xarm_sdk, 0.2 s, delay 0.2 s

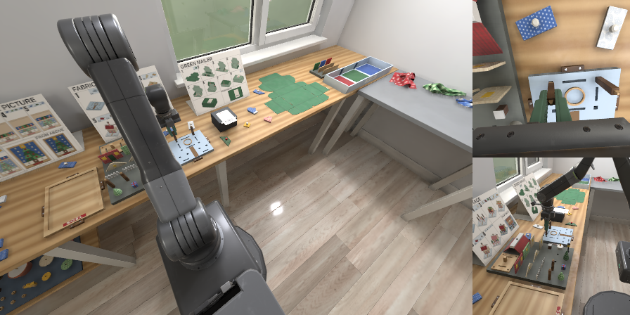R 601 -108 83, 0 0 -100, 0 -100 0, 11. Base. Camera -106 -41 706, 51 -33 -80, -54 -84 0
arm.set_servo_cartesian([601.3, -108.1, 83.3, 179.9, 0.1, 0.0])
arm.set_gripper_position(85)
base.move(0.0, 0.0, 0.0)

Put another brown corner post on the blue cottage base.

arm.set_servo_cartesian([601.4, -107.4, 71.4, 180.2, 0.0, 0.4])
arm.set_gripper_position(10)
